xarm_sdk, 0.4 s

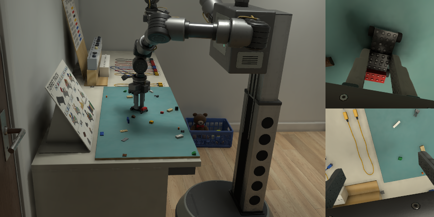R 423 -378 324, 0 0 -100, 0 100 0, 110. L 504 -21 41, 0 0 -100, -70 -71 0, 31. Base. Camera 609 1610 668, -13 -92 -36, -99 12 4
right.set_servo_cartesian([423.2, -377.7, 324.2, -180.0, 0.1, 180.0])
right.set_gripper_position(850)
left.set_servo_cartesian([504.0, -21.2, 41.2, 179.8, 0.0, -44.7])
left.set_gripper_position(242)
base.move(0.0, 0.0, 0.0)

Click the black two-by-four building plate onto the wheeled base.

right.set_servo_cartesian([424.3, -377.8, 323.8, -180.0, 0.0, 180.0])
left.set_servo_cartesian([504.2, -21.5, 41.0, 179.8, 0.0, -44.7])
left.set_gripper_position(358)
